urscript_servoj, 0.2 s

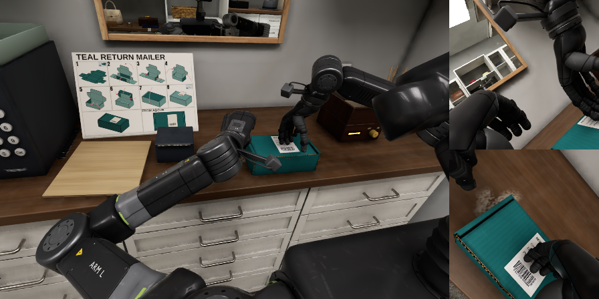R joints 109 31 -81 95 87 -95 53, 496 -103 107, -34 -8 -94, 92 15 -35, 77, tips 15 7 125, 22 103 124, 4 94 125, -12 97 122, -28 97 106. L joints 69 43 -53 133 22 -61 55, 505 47 149, 62 -36 -70, -61 35 -71, 35, tips 15 -22 124, 21 -72 125, 4 -72 125, -13 -73 122, -28 -75 110. Torso joints 214. Base. Camera -15 250 485, 79 -21 -58, -22 -97 6
servoj([1.9014, 0.5489, -1.4207, 1.6548, 1.5249, -1.6597, 0.9295]) # right
rq_move(51) # right
set_thumb([0.015, 0.007, 0.125]) # right
set_index([0.022, 0.103, 0.124]) # right
set_middle([0.004, 0.094, 0.125]) # right
set_ring([-0.012, 0.097, 0.122]) # right
set_little([-0.028, 0.097, 0.106]) # right
servoj([1.2016, 0.7478, -0.9266, 2.3219, 0.3760, -1.0624, 0.9623]) # left
rq_move(161) # left
set_thumb([0.015, -0.022, 0.124]) # left
set_index([0.021, -0.072, 0.125]) # left
set_middle([0.004, -0.072, 0.125]) # left
set_ring([-0.013, -0.073, 0.122]) # left
set_little([-0.028, -0.075, 0.110]) # left
set_torso([0.214])
set_base([0.000, 0.000, 0.0000])

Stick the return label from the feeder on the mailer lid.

servoj([1.9394, 0.5931, -1.3912, 1.6579, 1.5794, -1.7157, 0.8923]) # right
rq_move(41) # right
set_thumb([0.015, -0.001, 0.124]) # right
set_index([0.021, 0.094, 0.126]) # right
set_middle([0.004, 0.095, 0.125]) # right
set_ring([-0.012, 0.095, 0.122]) # right
set_little([-0.028, 0.096, 0.107]) # right
servoj([1.2111, 0.7630, -0.9156, 2.3307, 0.3999, -1.0639, 0.9596]) # left
rq_move(145) # left
set_thumb([0.015, -0.020, 0.124]) # left
set_index([0.021, -0.074, 0.125]) # left
set_middle([0.004, -0.074, 0.125]) # left
set_ring([-0.013, -0.075, 0.122]) # left
set_little([-0.028, -0.076, 0.110]) # left
